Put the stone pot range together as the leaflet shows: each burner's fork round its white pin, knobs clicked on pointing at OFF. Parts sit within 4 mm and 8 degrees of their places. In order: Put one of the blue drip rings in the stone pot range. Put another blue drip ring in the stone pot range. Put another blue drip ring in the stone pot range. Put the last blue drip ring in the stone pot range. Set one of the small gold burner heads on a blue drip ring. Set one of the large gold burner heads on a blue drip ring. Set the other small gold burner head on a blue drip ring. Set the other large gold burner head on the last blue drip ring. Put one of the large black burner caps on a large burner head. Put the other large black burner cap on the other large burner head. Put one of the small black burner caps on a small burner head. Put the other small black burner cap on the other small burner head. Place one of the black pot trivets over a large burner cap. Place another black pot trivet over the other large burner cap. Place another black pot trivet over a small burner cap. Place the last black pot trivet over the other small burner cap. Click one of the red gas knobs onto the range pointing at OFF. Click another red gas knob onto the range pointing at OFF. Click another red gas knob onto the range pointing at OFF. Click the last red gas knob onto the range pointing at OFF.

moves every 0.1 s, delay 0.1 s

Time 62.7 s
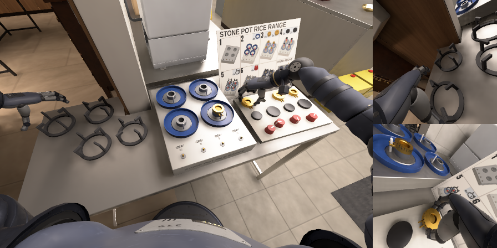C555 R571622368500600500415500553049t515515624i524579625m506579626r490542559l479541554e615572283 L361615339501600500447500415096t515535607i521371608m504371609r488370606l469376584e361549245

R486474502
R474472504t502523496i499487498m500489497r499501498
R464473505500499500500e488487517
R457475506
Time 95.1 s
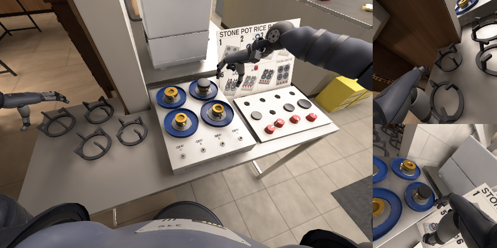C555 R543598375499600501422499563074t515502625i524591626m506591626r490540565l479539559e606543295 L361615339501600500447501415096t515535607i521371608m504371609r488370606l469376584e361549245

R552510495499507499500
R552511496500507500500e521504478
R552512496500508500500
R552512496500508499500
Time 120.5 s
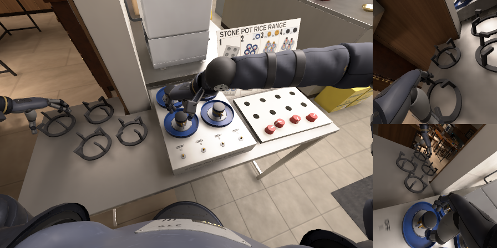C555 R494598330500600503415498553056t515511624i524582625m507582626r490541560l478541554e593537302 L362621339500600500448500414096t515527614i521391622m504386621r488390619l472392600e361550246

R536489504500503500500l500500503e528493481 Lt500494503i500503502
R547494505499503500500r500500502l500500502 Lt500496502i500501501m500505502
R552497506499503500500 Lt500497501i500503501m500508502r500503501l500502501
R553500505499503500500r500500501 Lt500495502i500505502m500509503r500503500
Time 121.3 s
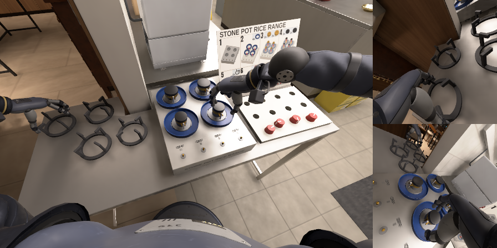C555 R534595335500600502421499561057t515511624i524583625m507582626r490540566l478540559e620538281 L361621339500600501448501414096t516517620i521402626m504386623r488399621l472400604e361550246

R553505507500503500500 Li500503501m501518503
R553505507500503499500l501500500
R553506506499504499500 Lt496493502m502517503
R552506506499504500500
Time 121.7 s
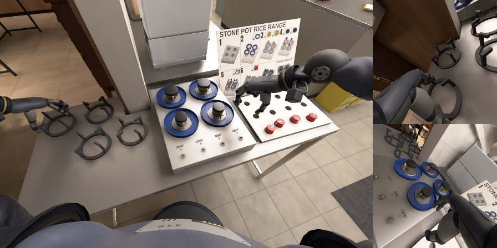C555 R557597337500600502424499565057t515511624i524583625m507582626r490540566l479539559e629542266 L361621339500600500448500414096t517515620i520406628m503386623r488401621l472401605e361550246

R553506507499504500500
R553506507500504500500 Lm501518503
R553505506500503499500e506504481 Lt496493501m501517503
R552506506499503499500e504501486
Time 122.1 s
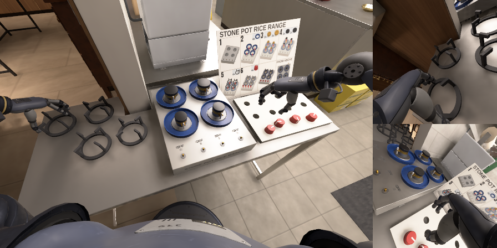C555 R580600340500600501428499570057t515511624i524583625m507582626r490540566l479539559e634547255 L361621339500600500448500414096t516515621i520406628m504385623r488401621l473401605e361550246

R552506507499504500500e503502489
R553507507500504500500e502502492
R553509506500504500500e502505495 Lm501519503
R552510506500504499500e500503499
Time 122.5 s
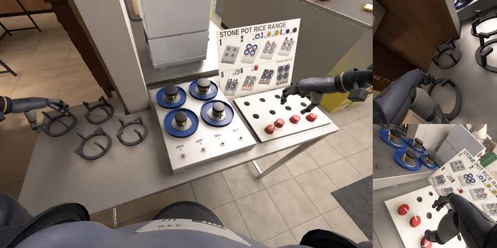C555 R603603343500600501432500573057t515511624i524583625m507582626r490540566l479539559e635548250 L361621339500600500448500414096t515515621i520406628m504385623r488401621l473401605e361550246

R551512506500504499500e500503503
R550513507500503500500
R545518506499503500500
R538521505499503499500
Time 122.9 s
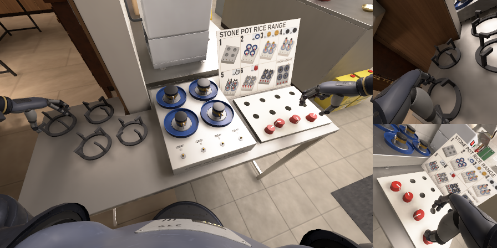C555 R625608345500600500436500577057t515511624i524583625m507582626r490540566l479539559e635550250 L362621339500600500448500414096t515515620i520406628m504385623r488401621l473401605e361550246

R525521503500502499500
R514518501500502500500 Lt496495501
R505511501
hold
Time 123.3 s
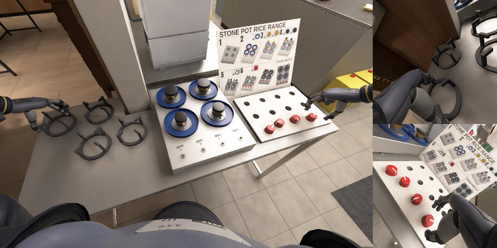C555 R635617346500600499438500579057t515511624i524583625m507582626r490540566l479539559e634553254 L361621339500600500448500414096t515515620i520406628m504385623r488401621l473401605e361550246

Lt497494501m502520503
R500499500
hold
L500499500
L500497500
L500493500m501519503
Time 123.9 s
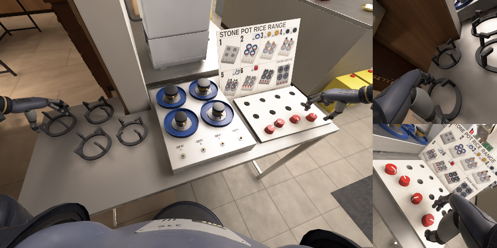C555 R635617346500600499438500579057t515511624i524583625m507582626r490540566l479539559e634553254 L362621339500600500448500414096t515516620i520406628m505386623r488401621l473401605e361550246

L501488500
L503478498
L507469496501500501500
L516464490
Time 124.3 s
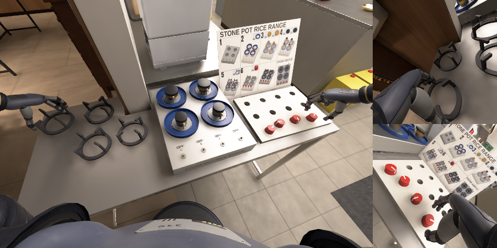C555 R635617346500600499438501579057t515511624i524583625m507582626r490540566l479539559e635553254 L362616339500600500448500414096t515516620i520406628m505386623r488401621l473401605e361549244

L526467484501500501500
L537474477
L547480472t499494501m500518503
L553486471500500501500
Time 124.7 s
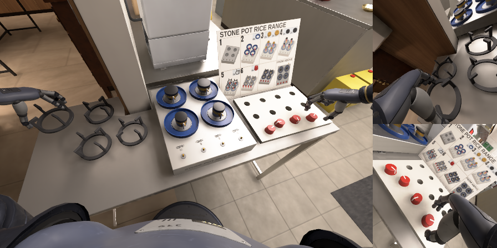C555 R635617346500600499438501579057t515511624i524583625m507582626r490540566l479539559e634553254 L375602331498600501448500414096t514516620i520406628m505386623r488401621l473401605e361545235

L556490475501500501500
L558491482m500519503e502496490
L559491489500501500500e499501503
L557491496e497505517
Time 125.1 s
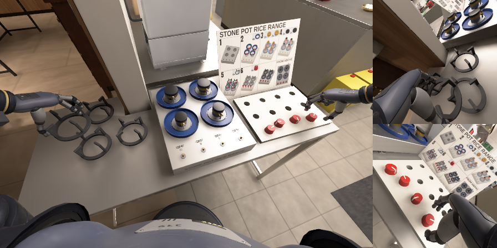C555 R635617346500600499438500579057t515511624i524583625m507582626r490540566l479539559e634553255 L399598322497600503448501414096t516516620i520406628m504386624r488401621l473401605e363540226

L556492502500500501500e495510529
L558491508
L561490512501500500500
L562490516501500500500
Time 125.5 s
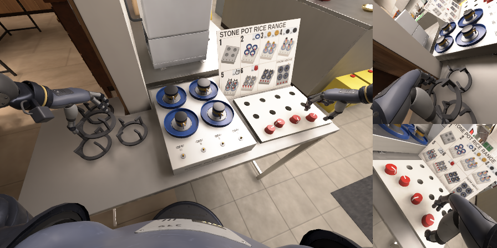C555 R635617346500600499438500579057t515511624i524583625m507582626r490540566l479539559e634553254 L421595323495600503448500415096t516516620i520406628m504387624r488401621l473401605e361544238

L562489520
L562489523501500501500
L561489525e537522582
L560489527e545514575
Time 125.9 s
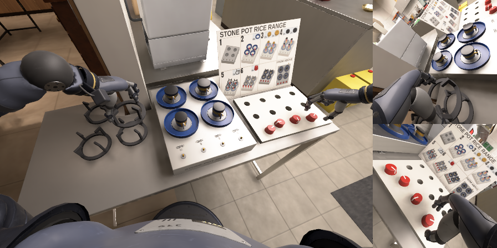C555 R635617346500600499438501579057t515511624i524583625m507582626r490540566l479539559e634553254 L451591332494600504448500415096t516516620i520406628m504387624r488401621l473401605e367557271

L559489529501500501500e550508567
L558490530e554504558
L557490532502501501500e556500549
L556490533t497494502m501517503e556496541
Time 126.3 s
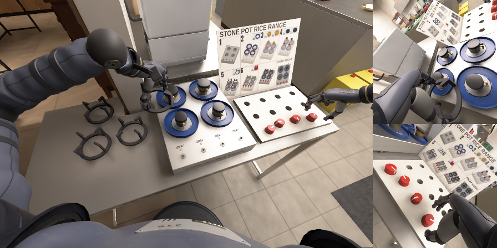C555 R635617346500600499439501579057t515511624i524583625m507582626r490540566l479539559e634553254 L476587345493600504448500414096t516516620i520406628m504387624r488401621l473401605e388562301

L555490534e555493534
L554490536501500501500m501518503
L554492536502500501500
L551497535
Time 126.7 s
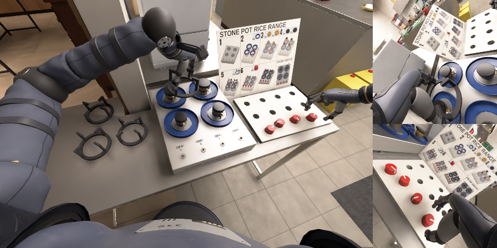C555 R635617346500600499438501579057t515511624i524583625m507582626r490540566l479539559e634553254 L500583361491599505448500415096t516516620i520406628m504386624r488401621l473401605e413559317

L545503532502500500500
L534514524
L522523516502500500500
L510525509
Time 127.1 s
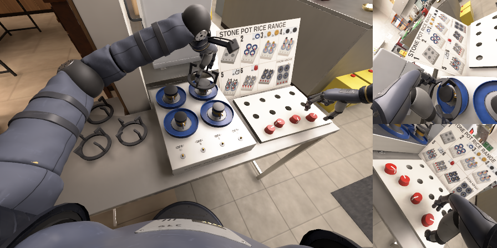C555 R635617346500600499438500579057t515511624i524583625m507582626r490540566l479539559e634553254 L517587373490599506448500414096t516516621i520406628m504386624r488401621l473401605e434558322

L502522503
L499513500501501500500
hold
hold
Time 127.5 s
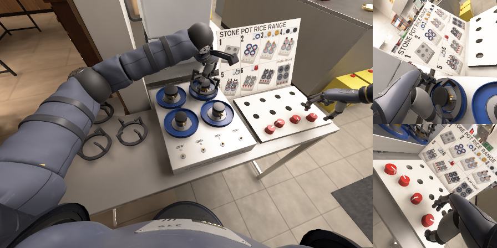C555 R635617346500600499438501579057t515511624i524583625m507582626r490540566l479539559e634553254 L519595374490599507448501415096t516516621i520406628m504386624r488401621l473401605e437563322

hold
hold
hold
L499498500
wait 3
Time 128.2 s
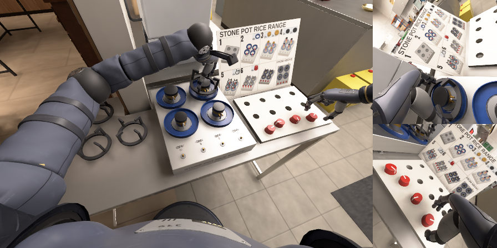C555 R635617346500600499438500579057t515511624i524583625m507582626r490540566l479539559e634553254 L519595375490599507448501415096t516516621i520406628m504386624r488401621l473401605e437563322

L499500499501501501500e498498500
L499502499e498498500
L499504499501501501500e499500500
L500505499e500501500
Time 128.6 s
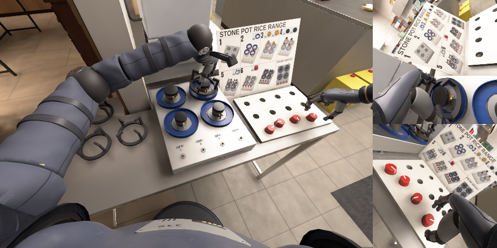C555 R635617346500600499438500579057t515511624i524583625m507582626r490540566l479539559e634553254 L519596375489599508447501415096t516516621i520406628m504386624r488401621l473401605e436562322

L503503498
L505500496
L503501497499500497500
L499504500497500495500
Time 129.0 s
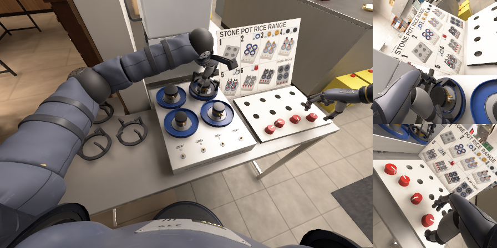C555 R635617346500600499438501579057t515511624i524583625m507582626r490540566l479539559e634553254 L520598374489599509446501416096t516516621i520406628m504386624r488401621l473401605e437563322

L494506503495500493500
L492506504495500492500
L494505503497500494500
L497504501
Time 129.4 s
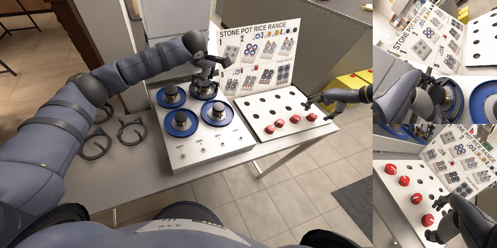C555 R635617346500600499438500579057t515511624i524583625m507582626r490540566l479539559e634553254 L519601375498600503447501415096t516516621i520406628m504386624r488401621l473401605e433567321

hold
L499500500500500500500
hold
hold
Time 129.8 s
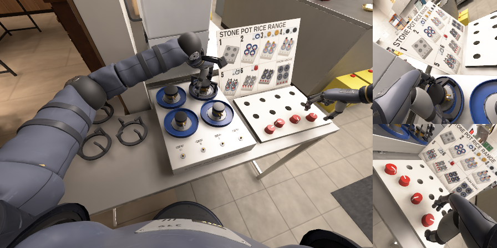C555 R635617346500600499438500579057t515511624i524583625m507582626r490540566l479539559e634553254 L518602375500600501446501416096t516516621i520406628m504386624r488401621l473401605e432568321

L500501500t498497501m501509502
L500500500t499500500m499500500
Lt500501499i500498500m500499499r500498500l500499499
Lt500503498i500497499m500498498r500497500l500498499
Lt498504498i500496499m500497498r500495500l500496498
L500498499t500507496i500485494m500493494r500488497l500490494
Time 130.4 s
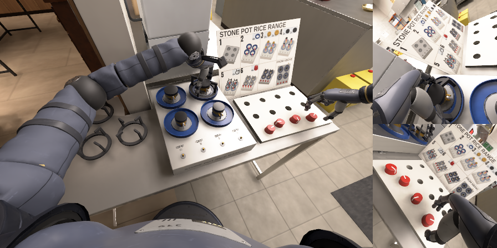C555 R635617346500600499438500579057t515511624i524583625m507582626r490540566l479539559e634553254 L518602375500600501446501416096t516518619i520406627m504384623r488399621l473400605e432568321

L500489499t501513492i500471485m500489489r500478488l499481485
L498480498t501512491m500493491r500482489
L491481491t499506495i500485490m500496494
L482488482499501500500t499502498i501492494m500499499r500494496l499495495
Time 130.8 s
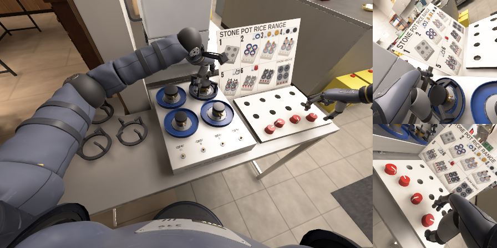C555 R635617346500600499438500579057t515511624i524583625m507582626r490540566l479539559e634553254 L518598375500600502446502416096t516531612i520382617m504374613r488379612l472383592e432566321

L471495472499502500500
L462500465500502500500r500497498e454503487
L458504462500502500500i500499499r500499499
L458506462499503500500
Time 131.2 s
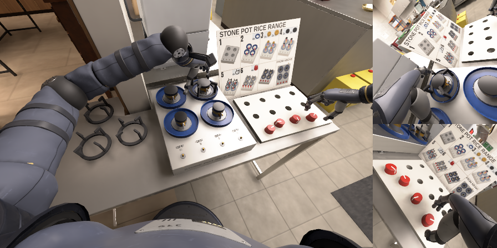C555 R635617346500600499438500579057t515511624i524583625m507582626r490540566l479539559e634553254 L506595364501600502445502417096t515533610i521375611m504373612r488373609l470378587e418566317

L456508463498503501500
L454508466498502501500
L452508469499502500500
L450507471499503500500
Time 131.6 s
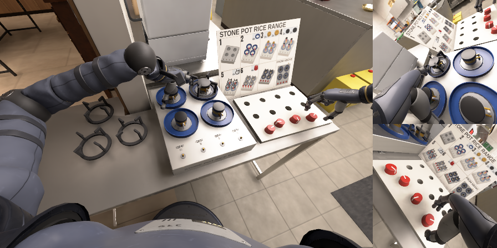C555 R635617346500600499438500579057t515511624i524583625m507582626r490540566l479539559e634553254 L487598348500600501442501419096t515533610i521374611m504373612r488373608l470378587e397569307

L448507474499503500500
L448507478499503500500
L448509480499503501500
L448512482499502501500
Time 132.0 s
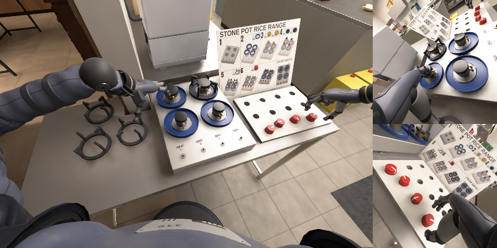C555 R635617346500600499438500579057t515511624i524583625m507582626r490540566l479539559e634553254 L466601337501600501438501421096t515533610i521374611m504373612r488373608l470378587e377566287

L454519484499502500500
L463525487499502500500
L477526492
L489523497500501500500
